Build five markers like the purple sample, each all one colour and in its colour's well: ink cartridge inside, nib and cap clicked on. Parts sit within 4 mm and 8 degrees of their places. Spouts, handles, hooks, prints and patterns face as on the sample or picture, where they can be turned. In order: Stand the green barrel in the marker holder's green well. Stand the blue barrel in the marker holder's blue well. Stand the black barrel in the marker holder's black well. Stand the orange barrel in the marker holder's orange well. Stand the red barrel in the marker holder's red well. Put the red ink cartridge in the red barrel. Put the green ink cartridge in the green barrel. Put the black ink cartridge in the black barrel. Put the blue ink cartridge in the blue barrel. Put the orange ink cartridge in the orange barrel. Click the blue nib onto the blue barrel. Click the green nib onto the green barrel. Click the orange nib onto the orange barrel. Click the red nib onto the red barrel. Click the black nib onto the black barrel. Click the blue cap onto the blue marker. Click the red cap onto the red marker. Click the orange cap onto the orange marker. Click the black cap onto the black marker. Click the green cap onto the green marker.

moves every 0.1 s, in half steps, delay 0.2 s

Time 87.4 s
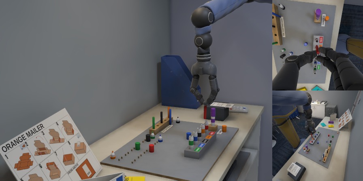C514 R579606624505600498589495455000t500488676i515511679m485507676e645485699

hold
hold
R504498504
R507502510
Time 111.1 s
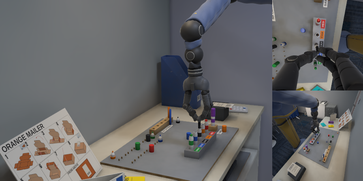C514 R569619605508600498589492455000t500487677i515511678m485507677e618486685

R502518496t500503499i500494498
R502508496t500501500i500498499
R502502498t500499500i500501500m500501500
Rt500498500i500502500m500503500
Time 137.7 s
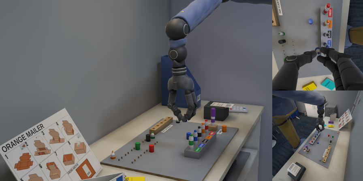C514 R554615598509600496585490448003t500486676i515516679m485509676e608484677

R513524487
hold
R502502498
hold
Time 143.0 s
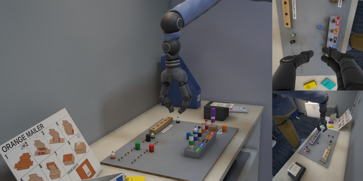C514 R541611614508600497589492455023t500476677i515523678m485522678e610481679

R426582568e469548480
R439584557502500504500e467548476
R460568538e475542481
R483548517
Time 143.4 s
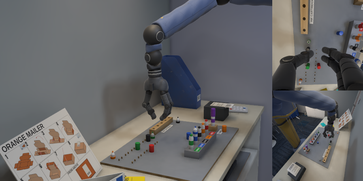C514 R526624629507600497589492455023t500476677i515523678m485523678e606488676

R496522504502500504500
R502506498
hold
R502498498
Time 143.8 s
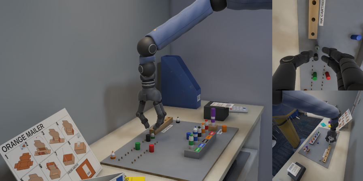C514 R520636635506600497589494455023t500476677i515523678m485523678e602494673

hold
R502508496
R502520496
R502528496
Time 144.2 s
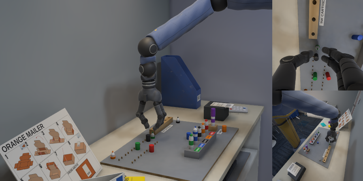C514 R520636635505600498589494455023t500476677i515523678m485523678e602494674

R502532496t500502500i500498500m500498500
R502528496t500503499i500498499m500498499
R502522496t500501500i500499500m500499500
R502514496t500505500i500495500m500495500
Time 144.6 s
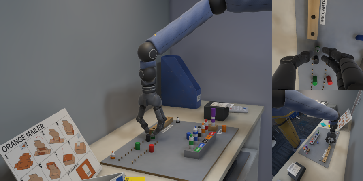C514 R520642634505600498589494455023t500477677i515522678m485523678e601498673

R502506498
Rt500505500i500495500m500495500
R502498498t500505500i500495500m500495500
Rt500505500i500495500m500495500
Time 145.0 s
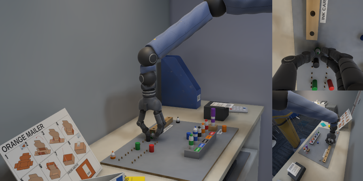C514 R520647634505600498589494455013t500482677i515518678m485518678e601501672

Rt500499500i500499500m500495500
Rt500499500m500495500
Ri500500499m500495500
Rm500495500
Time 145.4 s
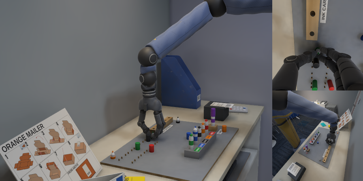C514 R520646634505600498589495455008t500483677i515516679m485513678e601501672

Rt500504499i500496499m500499499
Rt500506497i500494498m500498498
Rt500507497
Rt500506498i500494498m500498499
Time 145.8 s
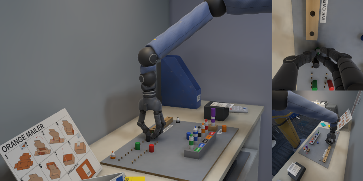C514 R520647634505600498589495455006t500483677i515516678m485508678e601501672

Ri500493498
hold
R500486498
R502470498
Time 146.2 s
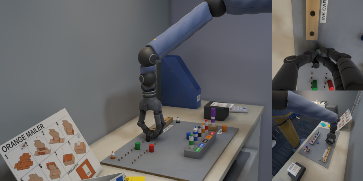C514 R520647634505600498589495455003t500486676i515516678m485506676e601501672

R509446486
R520422471e510456509
R535406448
R552400423500500498500
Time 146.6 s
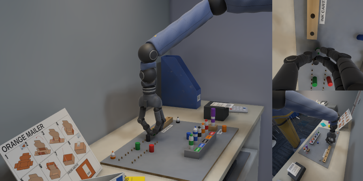C514 R521641633505600498589495455003t500486676i515516678m485506676e602497673

R565408403
R570416395500500496500e498460494
R572438394e489470485
R572466394500500496500e479488479
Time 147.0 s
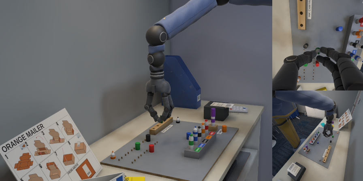C514 R530621618504600498589495455003t500486676i515516678m485506676e606486676

R572488394500500496500
R570498393500500496500
R561516409
R548532430
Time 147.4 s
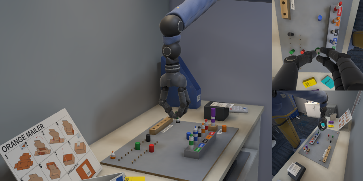C514 R547612593506600499589495454003t500486676i515516678m485506676e600482671

R530538458e479524481
R515532481500500498500e488520491
R504518492e494516496
hold
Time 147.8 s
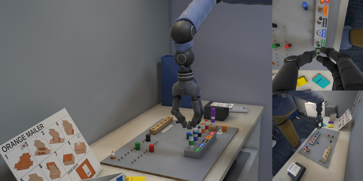C514 R555619580507600500589494455003t500486676i515516678m485506676e595487666

R502498498
hold
hold
R502500500
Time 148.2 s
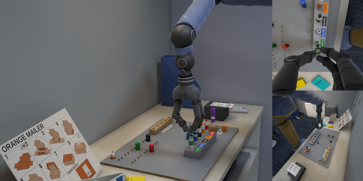C514 R555621580507600500589493454003t500486676i515516678m485506676e594487665

R504504504
R508508508498500502500
R507510510
R508510508
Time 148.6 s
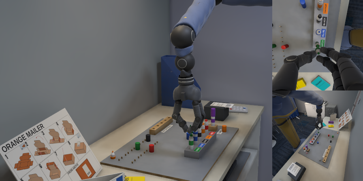C514 R556621580507600500589493455003t500486676i515516678m485506676e595488666

R504508504
R502508500
R502506498
R502506496
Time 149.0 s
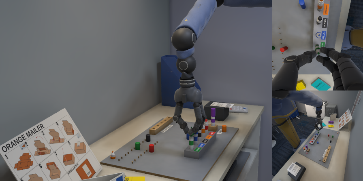C514 R557624583506600499589494455003t500486676i515516678m485506676e597490668

R502506496
R502506498
R502504498
R502502498
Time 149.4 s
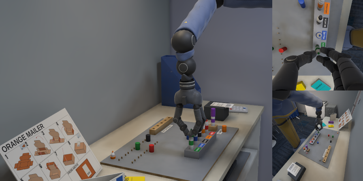C514 R557626582506600499589494455003t500486676i515516678m485506676e597492668

hold
hold
R502502496t500505498i500491497m500499500
R502508496t500510496i500487495m500495498
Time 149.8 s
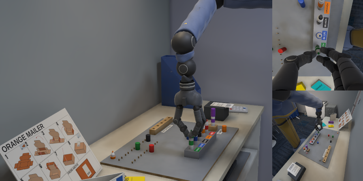C514 R557627583506600499589494455003t500486676i515516678m485506676e597492668

R502514498t500513494i500485494m500493497
R502518498
R502522498t500513494i500486495
R502524498t500512495i500486496m500498499
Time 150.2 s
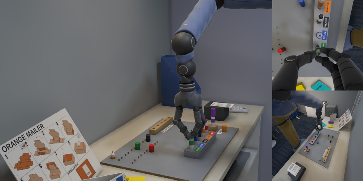C514 R557628582506600499589494455000t500487675i515516678m485502674e596493668

Rt500507498i500489498m500501501
R504520498498500502500t500503500i500491499m500504502
R506510498t500501500i500491498m500506502
R506498500i500492498m500503501
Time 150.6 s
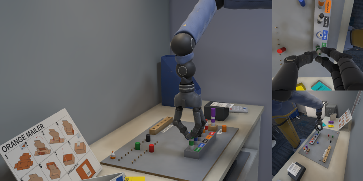C514 R556629582506600499589494455001t500488675i515520679m485502675e596493667

R504492498500500500500t500502499i500497499m500499499
R504492496t500501499i500501500e502494502
R504494496t500499500i500504501m500499499e502492502
Rt500497500i500505501m500502500e504500504
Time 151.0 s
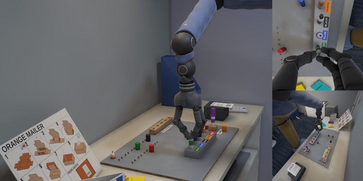C514 R556628582506600498589494455002t500487675i515519679m485505676e597493668

Rt500496500i500505500m500504500
Rt500492501i500505499m500516502
Rt500492501i500501499m500516502
Rm500514502
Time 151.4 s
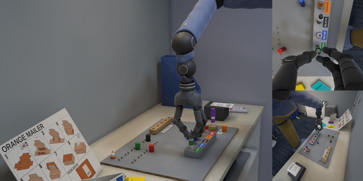C514 R557628582506600498589494455012t500482675i515525679m485509675e597492668

Rt500496501
R502490498i500499500
R502476498m500502501
R498456498500502500500
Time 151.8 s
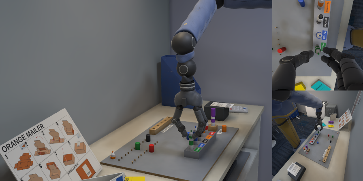C514 R557627582506600498589494455024t500476676i515525678m485522677e597492668

R492438496500504500500t500501500i500498500
R474428497502512500500m500499500e502460498
R450424495502524500500e496458492
R422434494500536500500e487470481
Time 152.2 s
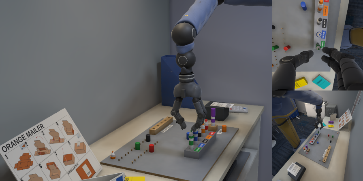C514 R554615583506600498587494451024t500476676i515523678m485524678e598485669

R400450495502546500500e475484473
R388470494502552502500t500499500e468500466
R386488492502554502500e462510460
R388502494502554502500e458518454
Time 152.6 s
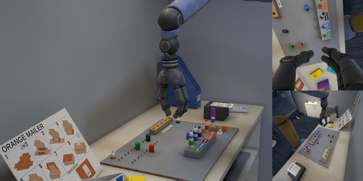C514 R533604582504600497566495425023t500476676i515522678m485523678e593480663

R388510494500554502500e457526450
R390530494500554504500e455540446
R388552494502554504500e451554439
R388574494500554504500e450572429
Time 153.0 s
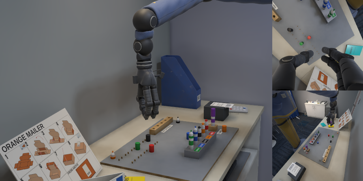C514 R511606582504600496535495407024t500476676i515522678m485523678e586483655

R388590494500552504500e450582425
R404594495500546504500e456584426
R422584496500538504500
R450564497502526504500
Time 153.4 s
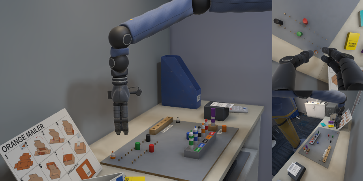C514 R486623581502600494496495400024t500476676i515522678m485523678e574496640

R478542497502514504500
R494520500
hold
hold
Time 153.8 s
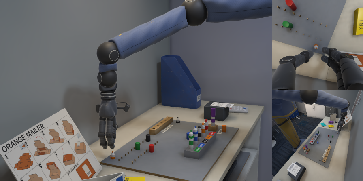C514 R476635581500600494479495402024t500476676i515522678m485523678e569508629

hold
hold
R502500496
R504510500
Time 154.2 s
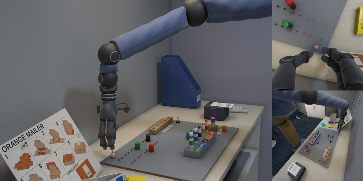C514 R476636581499600495480495402024t500476676i515522678m485523678e569509629

R506522502
R504532502
R502532500t500502500i500498500m500498500
R502528500t500503499i500497499m500498499
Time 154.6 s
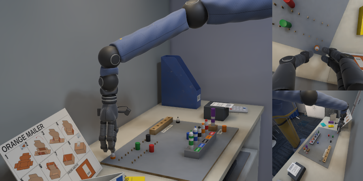C514 R477641582499600495480494402024t500476676i515522678m485523678e569512629

R504520498t500503500i500496500m500497500
R504510498t500504500i500495500m500495500
R502502498i500495500
Rt500504500i500495500m500496500
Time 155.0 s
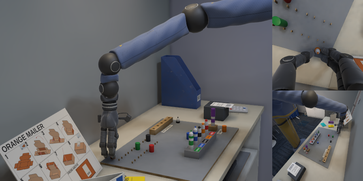C514 R477646582499600495480495402019t500478676i515519678m485520678e569515628

Rt500504500i500495500m500495500
Rt500504500i500495500
R502498498t500499500i500499500m500495500
Ri500500499m500495500
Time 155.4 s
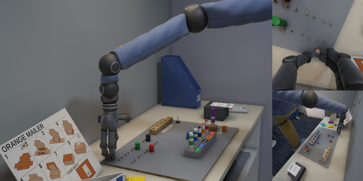C514 R477646582499600495480495402009t500482677i515514679m485514678e569515628

Rm500495500
Rm500495500
Rt500502499i500497499m500500499
Rt500505499i500495499m500499499
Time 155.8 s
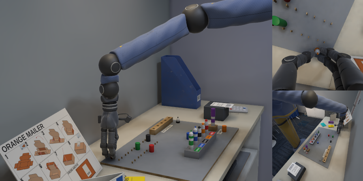C514 R477647582499600495480495402008t500481676i515515678m485509678e569515628

Rt500504499m500500499
Rt500503499i500497499
hold
R502496498i500496499
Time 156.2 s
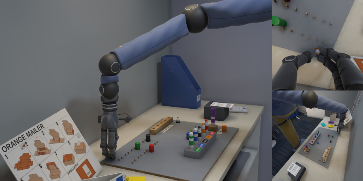C514 R477647582499600495480495402005t500483676i515514678m485508677e569515628

R502488498
R506478498
R522460505500492500500e507474520
R543444512500484500500t500503499e516458543
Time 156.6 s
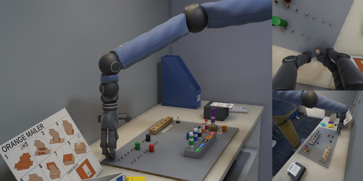C514 R477645582499600495480495402005t500483676i515514678m485508677e569515628

R573430524500472500500i500495498e530444570
R598422533502462500500t500504499m500499500
R612420538502456500500
R616420538500456498500i500494498
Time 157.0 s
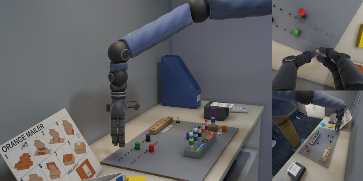C514 R491631587499600495499495400005t500483676i515514678m485508677e577501645

R618422538500454496500t500504499m500498500
R618428538500454496500e566444574
R618440538500454496500e570450572
R618452538500454498500e574464570
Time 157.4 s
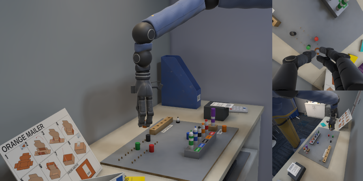C514 R517615595500600496533496406004t500483676i515514678m485506677e593488664

R616472540500454498500e573478564
R618488540500454496500t500505498i500493497m500499499e573490560
R616498540500454496500e575498558
R616506538500454498500e577504556
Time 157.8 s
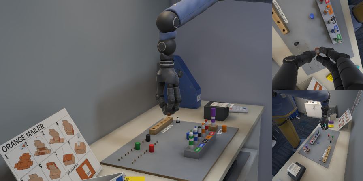C514 R542608604501600496563496422003t500483676i515514678m485506677e611482679

R612520536500456498500e575512552
R604534533500460498500e568522544
R579542526500470498500e550530531
R551542515500480498500e529522520
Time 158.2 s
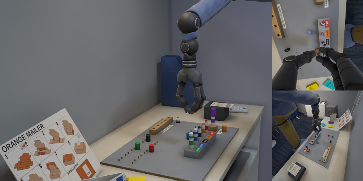C514 R567613612503600497585496447003t500484676i515513678m485505676e627484690

R526532505e510518507
R508520498
hold
R500498498500500500500
